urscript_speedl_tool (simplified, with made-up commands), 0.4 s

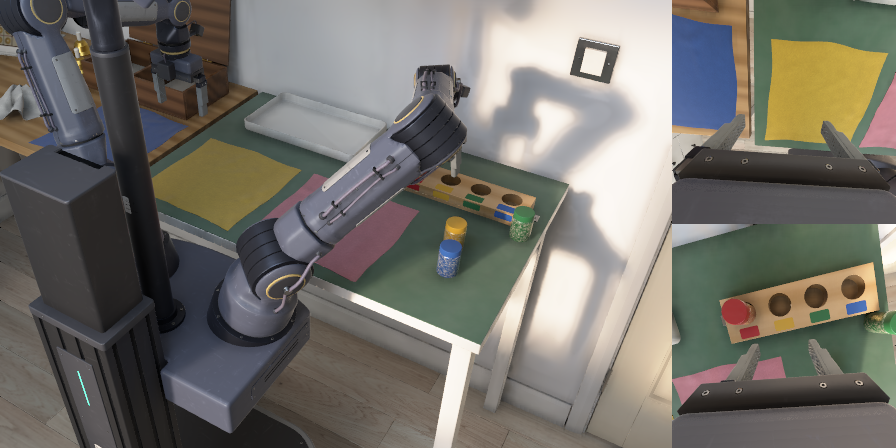R 242 799 1243, 17 96 21, 78 0 -62, 70. L -337 740 1388, 0 100 0, 87 0 -50, 110. Base. Camera 912, 1 61 79, 100 -2 0

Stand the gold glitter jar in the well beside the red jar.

right: speedl(in_tool([-0.139, 0.168, -0.031, -0.08, 0.00, 0.29]), a=5)
right: rq_move(93)
left: speedl(in_tool([0.000, 0.000, 0.000, 0.00, 0.00, 0.00]), a=5)
left: rq_move(0)
set_base([0.000, 0.000, 0.000])
